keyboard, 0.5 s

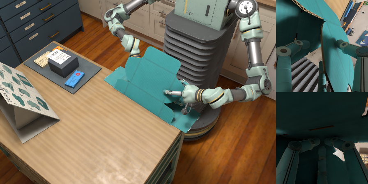R 17 1010 857, 24 60 -76, 92 -38 -1, 14, tips 0 -14 146, 13 8 146, -13 8 146. L 152 947 788, -70 47 54, -71 -55 -44, 65, tips 0 43 147, 34 -20 147, -34 -19 147. Base. Camera 1031, -1 77 64, 100 1 0

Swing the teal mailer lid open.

R> z22 thumb 0 1 -1 index 1 -1 1 L> a27 r24 s25 i14 q8 l7 z6 thumb 0 4 0 index 2 -2 0 middle -2 -1 0
